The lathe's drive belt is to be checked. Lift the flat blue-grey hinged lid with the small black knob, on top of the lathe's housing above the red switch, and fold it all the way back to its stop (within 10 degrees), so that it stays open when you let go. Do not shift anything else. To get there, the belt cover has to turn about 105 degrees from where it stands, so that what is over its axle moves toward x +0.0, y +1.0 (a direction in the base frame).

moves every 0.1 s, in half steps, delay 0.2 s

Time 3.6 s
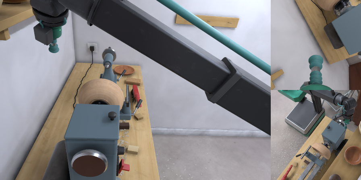C530 R451545368479588542592533477040e484513346

hold
R510504500496500502500
R526510501488498504500
R539514503478494507500
R544516504470492508500
R547518503466490510500
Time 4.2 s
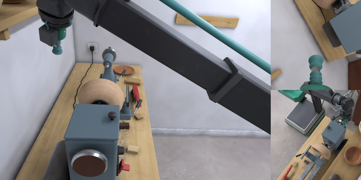C530 R455546368476591534591533476040e489514349

R548520504465490512500
R563528505473488508500
R583538504485486504500
R595550503495486504500
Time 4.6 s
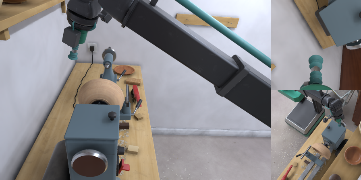C530 R465551369468594511591534475040e503517360

R597554505501486506500
R591556505504488512500
R579552506502490526500
R565550504499490533500
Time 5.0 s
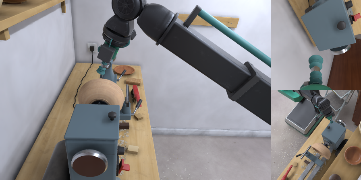C530 R485561370462592507591538484040e525528362

R555546502498492538500
R543540501497494539500
R536538501497496539500
R532540503497496539500
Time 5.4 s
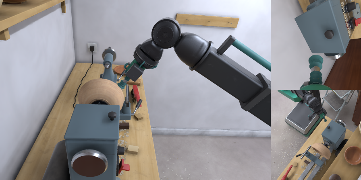C530 R496571370440580503579560488040e547543363

R529540503497498539500
R526538501495498538500
R522540501495498538500
R519542501495498538500
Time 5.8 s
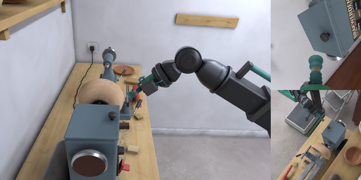C530 R502579371420560500560579488040e563559364

R516544501495498538500
R513550499495498538500
R507554500495498538500
R503554500496498534500
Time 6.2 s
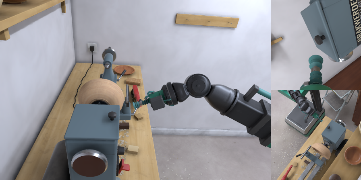C530 R506588371407537497537592486040e573577364

R499548502496500527500
R497534500497500518500
hold
hold
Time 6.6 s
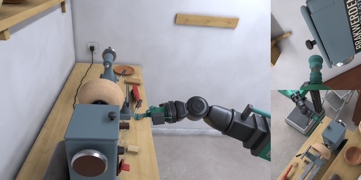C530 R506598371402518496518597483040e576592364

hold
R496500499
R476508503499500504500
R456516503499500512500
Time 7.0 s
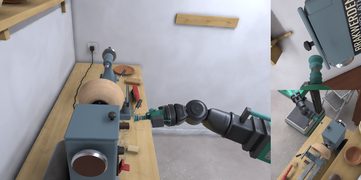C530 R505598371402517495518597483040e576593364

R447518502500500514500
R451516500499502512500
R464508499500502507500
R471504499499500504500
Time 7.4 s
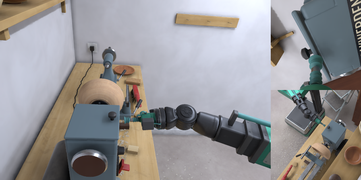C530 R496602371401509496510598483040e568599365

R480500498
R484498499
R487494498502500497500
R488490499502500494500
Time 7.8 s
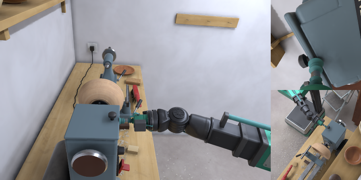C530 R492602371400507496508598483040e564600365

R487484498501498488500
R487478498500498483500
R484468499500500476500
R481460499501500471500
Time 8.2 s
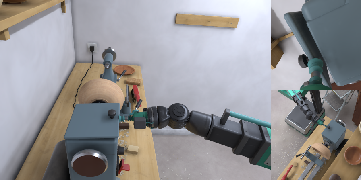C530 R492599371401514495514598484040e563594365

R477454498501500467500
R472452498501502464500
R467452499502502462500
R462454498502500462500
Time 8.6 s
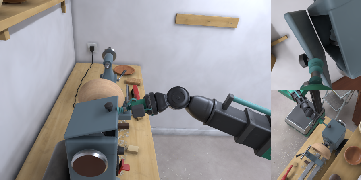C530 R490590371406535495535592484040e558578365

R460456498502500462500
R455460498502502462500
R451462497503502461500
R448466498502500462500
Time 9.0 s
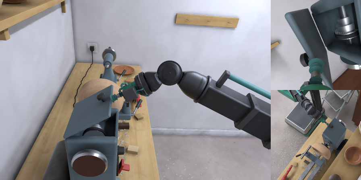C530 R484579371418557496557581485040e546560366

R445470498500500461500
R443476497500502461500
R441480497503502461500
R439484496503500461500
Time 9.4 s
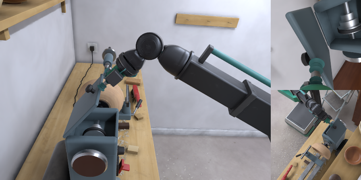C530 R476571370435576497576564486040e529544366

R438488498502500462500
R438492498502502462500
R440498499501502467500
R440502499501502474500
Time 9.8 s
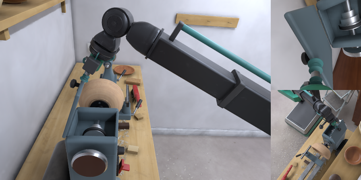C530 R465567369457590498589543487040e508533365

R446506501500502483500
R450508502501500488500
R454510502500500493500
R462512502501502496500
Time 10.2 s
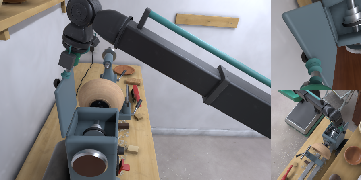C530 R452566369470595498595530488040e491530365

R471512504501502496500
R479510502
R485510504
R490508503
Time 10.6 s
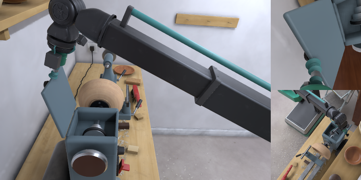C530 R447567368472596499595528488040e483530365

hold
R497510505
hold
hold
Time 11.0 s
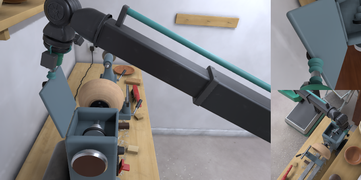C530 R446567368472596499595528488040e482530365

R498500506500502497500
R497488505
R499472504499502502500
R505460503499502504500
R525446503499500504500
R544440504501500506500
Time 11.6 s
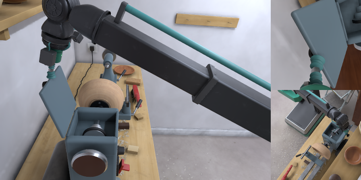C530 R445563369472596498595528487040e482525365

R565450504501500506500
R581464503499500504500
R590478504499500504500
R587488505499500504500
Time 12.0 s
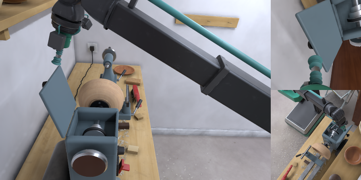C530 R455553370468595499594531487040e495517366

R571494503
R549498503
R526500501
hold
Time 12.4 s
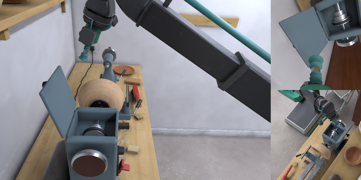C530 R471550370466594498593534487040e510516366

hold
hold
hold
hold
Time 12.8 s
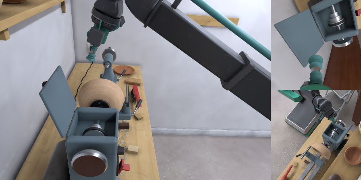C530 R473550370466594498593534487040e511516366

hold
hold
hold
hold
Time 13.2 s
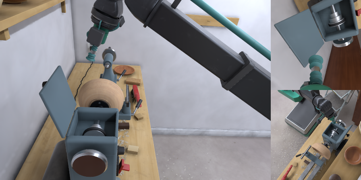C530 R473550370466594498593533487040e511516366

hold
hold
hold
hold
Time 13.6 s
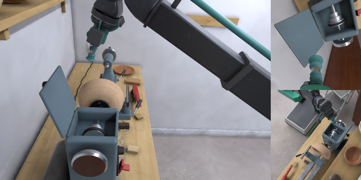C530 R473550370466594498593533487040e511516366

done
